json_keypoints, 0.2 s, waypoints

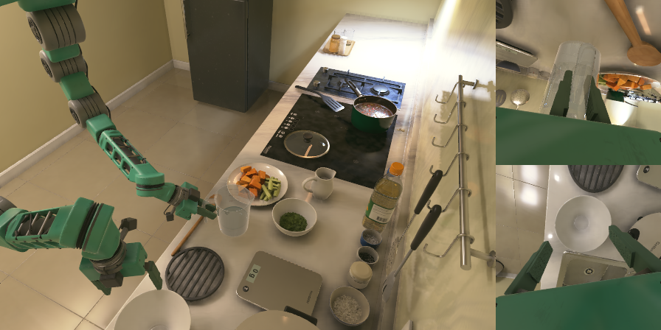R 519 -183 231, 3 10 -99, 87 49 7, 104. L 508 193 65, 67 38 -64, -50 87 0, 22. Base. Camera 904 -407 921, -31 68 -67, 91 43 1
{"right": {"points": [516.0, -195.1, 350.3, 465.4, -213.6, 226.5, 573.0, -152.7, 235.4]}, "left": {"points": [427.7, 147.1, 141.9, 497.3, 211.1, 65.1, 518.0, 175.0, 65.1]}, "base": [0.0, 0.0, 0.000]}

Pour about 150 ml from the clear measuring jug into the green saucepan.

{"right": {"points": [516.0, -195.0, 350.3, 465.3, -213.6, 226.5, 572.9, -152.6, 235.5]}, "left": {"points": [427.9, 146.1, 166.6, 503.0, 200.8, 90.0, 513.0, 183.4, 90.0]}, "base": [0.0, 0.2, 0.000]}
